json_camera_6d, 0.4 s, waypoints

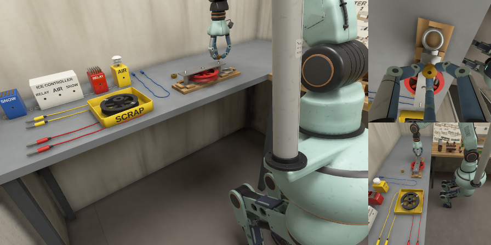R 155 -305 977, 8 85 53, 26 49 -83, 25, tips 0 -20 145, 18 10 145, -17 10 145. Base. Camera 1180, -8 -84 -53
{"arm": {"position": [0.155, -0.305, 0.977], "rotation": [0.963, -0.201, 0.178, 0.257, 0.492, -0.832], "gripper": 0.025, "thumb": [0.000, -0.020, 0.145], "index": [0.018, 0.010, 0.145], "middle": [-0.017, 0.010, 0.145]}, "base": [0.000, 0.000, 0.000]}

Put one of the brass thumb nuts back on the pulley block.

{"arm": {"position": [0.157, -0.293, 0.984], "rotation": [0.963, -0.200, 0.178, 0.257, 0.494, -0.831], "gripper": 0.010, "thumb": [0.000, 0.004, 0.131], "index": [-0.012, -0.008, 0.124], "middle": [0.014, -0.006, 0.124]}, "base": [0.000, 0.000, 0.000]}
